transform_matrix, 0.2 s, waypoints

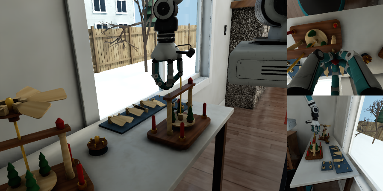R 382 61 229, 1 1 -100, 94 34 1, 13, tips 0 -13 145, 13 -4 146, 9 13 146, -9 13 145, -14 -4 146. Base. Camera 116 718 423, 46 -83 -31, -88 -47 -5
matrix: -0.337 0.941 0.008 0.382 0.941 0.337 0.011 0.061 0.008 0.011 -1.000 0.229; gripper: 0.013; thumb: 0.000 -0.013 0.145; index: 0.013 -0.004 0.146; middle: 0.009 0.013 0.146; ring: -0.009 0.013 0.145; little: -0.014 -0.004 0.146
base: 0.000 0.000 0.000

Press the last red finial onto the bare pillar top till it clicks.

matrix: -0.336 0.942 0.001 0.373 0.942 0.336 0.009 0.060 0.009 0.004 -1.000 0.219; gripper: 0.028; thumb: 0.000 0.016 0.122; index: -0.025 0.010 0.110; middle: -0.015 -0.022 0.108; ring: 0.013 -0.021 0.109; little: 0.024 0.009 0.110
